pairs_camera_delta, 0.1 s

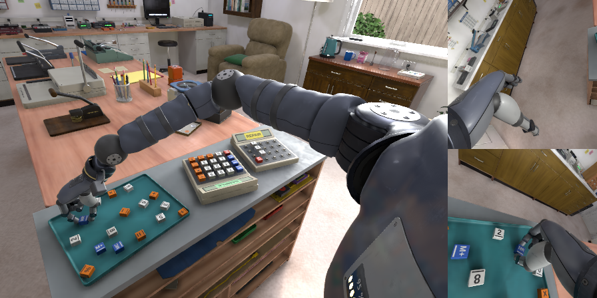R -368 182 624, -6 83 55, -97 9 -24, 9, tips 15 30 124, 15 64 126, 6 44 74, -10 40 66, -22 39 60. L -271 202 102, -6 83 55, 98 15 -13, 96, tips 15 12 123, 21 -106 124, 4 -106 125, -13 -107 122, -28 -104 102. Base. Camera 534, 6 -83 -55

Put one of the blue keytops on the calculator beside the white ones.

R: position x=+0 y=-1 z=+0 rotation rx=+0.0 ry=+0.1 rz=-0.1 grip=-4 thumb thumb_x=+0 thumb_y=+3 thumb_z=+0 index index_x=+0 index_y=-3 index_z=+0 middle middle_x=-1 middle_y=+0 middle_z=+1 ring ring_x=+0 ring_y=+0 ring_z=+0 little little_x=+0 little_y=+0 little_z=+0 | L: position x=+0 y=+0 z=+0 | base forward=+0 left=+0 turn_left=+0.0
